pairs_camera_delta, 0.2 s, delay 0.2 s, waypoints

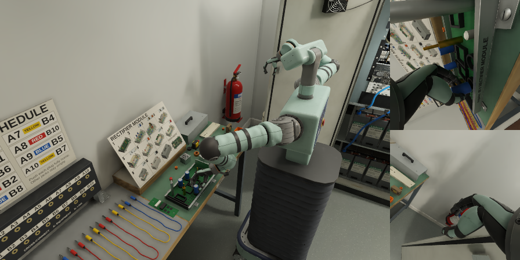R 478 -366 1595, 4 82 57, -74 -36 57, 39, tips 13 14 105, 20 64 106, 5 65 105. L 7 286 1248, -41 88 -23, 84 27 -46, 19, tips 12 -23 105, 21 -53 106, 6 -54 105. Base. Camera 995, -4 -82 -57

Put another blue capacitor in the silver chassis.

R: position x=+0 y=+0 z=+0 thumb thumb_x=+0 thumb_y=+0 thumb_z=+0 middle middle_x=+0 middle_y=-1 middle_z=+0 | L: position x=+1 y=+1 z=+3 grip=-15 thumb thumb_x=+1 thumb_y=-13 thumb_z=-3 index index_x=-1 index_y=+6 index_z=-2 middle middle_x=+0 middle_y=+4 middle_z=-2 | base forward=-1 left=+0 turn_left=+0.0
